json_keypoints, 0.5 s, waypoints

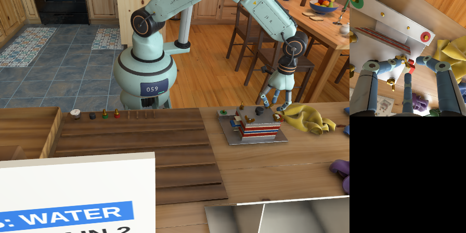R 470 365 120, 0 1 -100, 34 94 1, 39, tips 0 -25 145, 25 15 147, -25 15 146. Base. Camera 1040 -329 681, -70 32 -63, 38 92 5
{"arm": {"points": [470.5, 363.7, 240.4, 460.3, 336.8, 120.2, 480.2, 392.5, 120.6], "thumb": [0.0, -24.6, 144.6], "index": [25.3, 14.5, 146.9], "middle": [-25.0, 14.8, 146.4]}, "base": [0.0, 0.0, 0.000]}

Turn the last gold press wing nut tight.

{"arm": {"points": [452.2, 377.0, 244.3, 442.0, 346.5, 124.2, 460.8, 408.4, 124.3], "thumb": [0.0, -32.7, 147.8], "index": [25.4, 14.6, 146.9], "middle": [-25.9, 15.4, 146.3]}, "base": [-0.3, 0.3, 0.001]}
